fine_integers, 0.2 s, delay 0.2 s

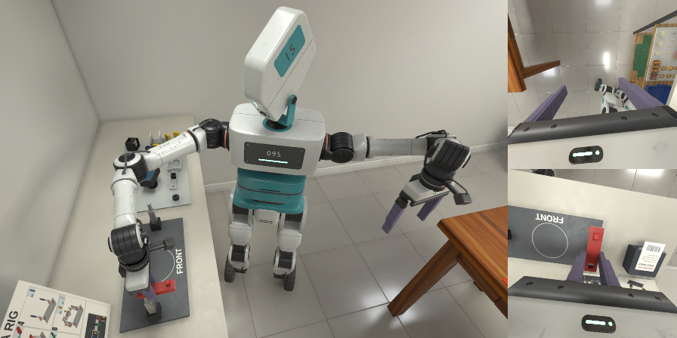R 556 -310 189, -1 0 -100, 93 37 0, 29. L 316 415 349, 0 0 -100, 48 -88 0, 128. Base. Camera 868 -1 989, -74 -7 -67, -13 99 4
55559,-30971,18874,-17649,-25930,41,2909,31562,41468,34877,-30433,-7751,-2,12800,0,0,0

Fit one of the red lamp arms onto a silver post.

55515,-30931,17578,-17660,-25917,28,0,31548,41482,34875,-30433,-7752,-4,12800,-2,1,0
